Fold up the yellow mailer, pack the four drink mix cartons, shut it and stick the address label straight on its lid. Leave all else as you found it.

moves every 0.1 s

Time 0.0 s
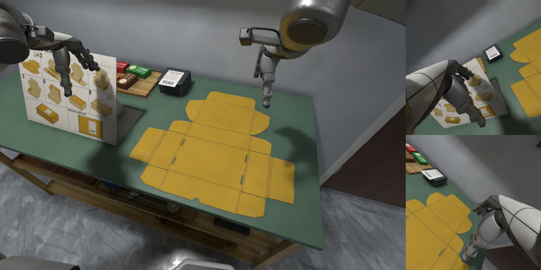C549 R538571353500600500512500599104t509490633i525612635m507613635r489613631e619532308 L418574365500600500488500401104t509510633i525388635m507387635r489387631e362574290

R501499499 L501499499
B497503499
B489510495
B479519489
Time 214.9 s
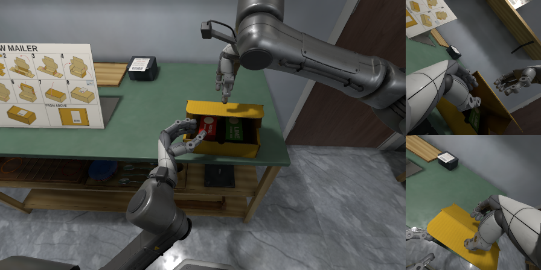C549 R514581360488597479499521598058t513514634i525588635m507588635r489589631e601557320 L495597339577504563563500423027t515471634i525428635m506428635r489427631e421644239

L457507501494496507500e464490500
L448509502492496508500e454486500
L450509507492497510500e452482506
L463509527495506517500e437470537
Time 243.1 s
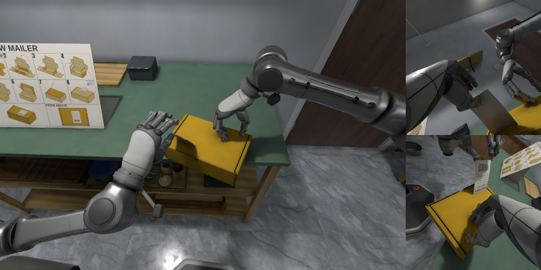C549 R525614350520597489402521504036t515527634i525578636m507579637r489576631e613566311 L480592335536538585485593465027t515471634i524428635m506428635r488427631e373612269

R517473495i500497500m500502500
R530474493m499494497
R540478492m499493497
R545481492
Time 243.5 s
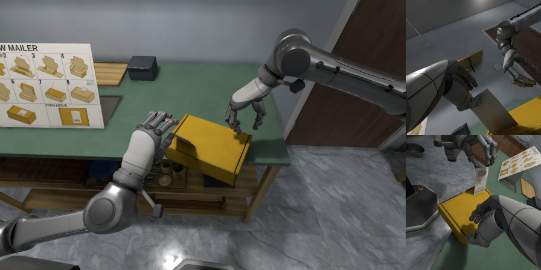C549 R536603348520597489402521504034t515526634i525575636m506577636r489576631e622560306 L480592335537537585485593465026t515471634i524428635m506428635r488427631e373612269

R546483491e531483474
R546483491m500499500 Lt500501500
R545482491
R542484492
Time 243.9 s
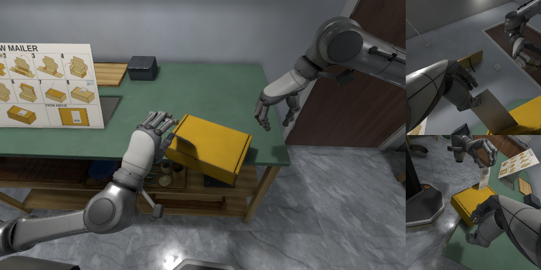C549 R555596345520597489402521504033t515526634i525575636m506575635r489576631e634553295 L480592335537537585485593465027t515471634i524428635m506428635r488427631e373612269

R527490495
R510496498
hold
hold
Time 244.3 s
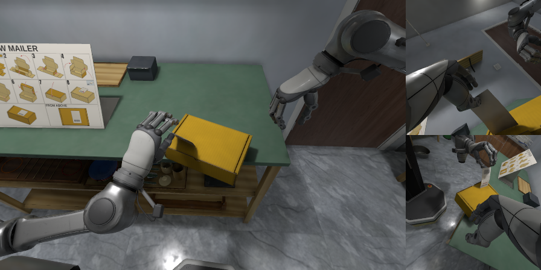C549 R562594344520597488402521504033t515526634i525575636m506575635r489576631e637551291 L480592335536538585485593465027t515471634i524428635m506428635r488427631e373612269

hold
hold
hold
R497501500500502501500t500499500m500501500
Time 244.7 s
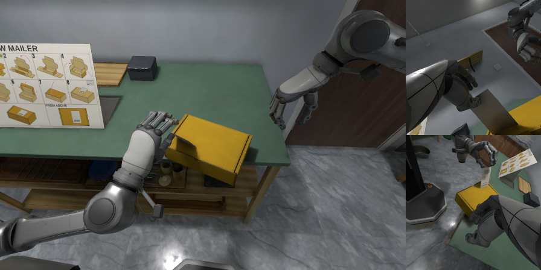C549 R562594344520597488402521504033t515526634i525575636m506575635r489576631e637551291 L480592335536538585485593465027t515471634i524428635m506428635r488427631e373612269

R480508507500509506500i500501500r500501500
R461516513499518512500
R448520512500524519500
R443520505501526523500
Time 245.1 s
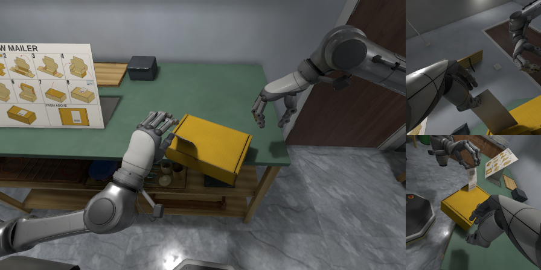C549 R547600348502599484404506527034t514525634i525576636m506576635r489576631e635560293 L480592335536538585485593465027t515471634i524428635m506428635r488427631e373612269

R444516495503527527500
R446512487504527530500
R451508480504525532500
R455505475503523533500e478599452
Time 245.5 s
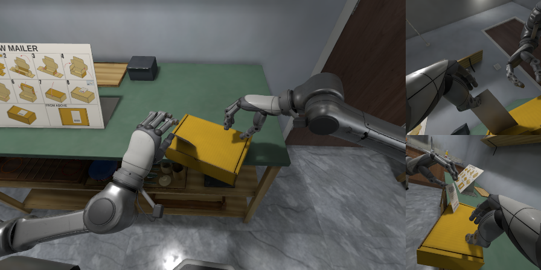C549 R523605345458591495426469560035t514525634i525576636m506576635r489577631e634584283 L480592335536538585485593465027t515471634i524428635m506428635r488427631e373612269

R459503471502523534500e455618437
R464501471501524534500
R469500473500526532500
R473499476499527531500
